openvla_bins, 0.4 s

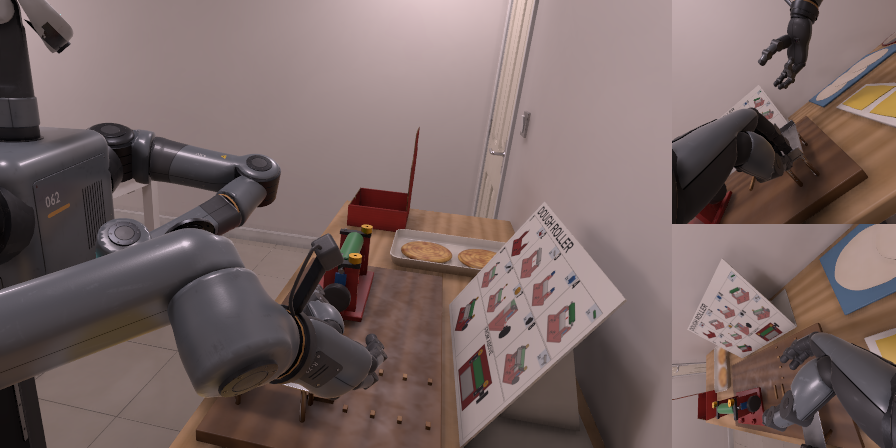R 6 113 545, 1 -19 98, 64 75 14, 72, tips 17 2 123, 28 91 125, 6 91 125, -13 40 67. L -155 184 684, 38 90 19, -88 30 36, 0, tips 16 -43 122, 24 -56 125, 6 -57 124, -13 -40 64. Camera 509, 7 -94 -33

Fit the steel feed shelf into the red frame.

128 128 128 128 128 128 193 128 128 128 128 128 128 128 128 128 128 128 128 142 97 121 129 132 134 0 129 126 125 128 131 126 128 131 126 128 128 125
